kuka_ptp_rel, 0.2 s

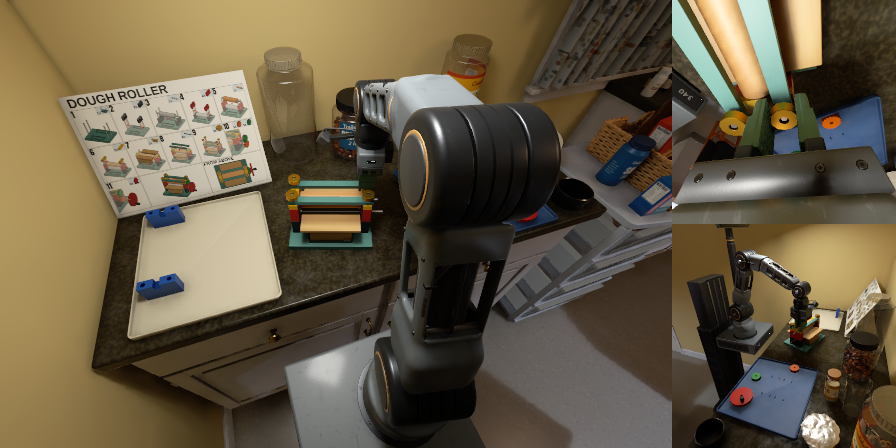R joints 12 12 104 0 65 -82, 468 -87 144, 0 0 -100, 94 -35 0, 25. Torso joints 520. Base. Camera 12 142 602, 59 -20 -78, -32 -95 0

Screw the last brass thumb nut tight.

PTP_REL {A1 -0.01, A2 -0.07, A3 0.10, A4 0.02, A5 -0.08, A6 21.76}
GRIP(0.1)
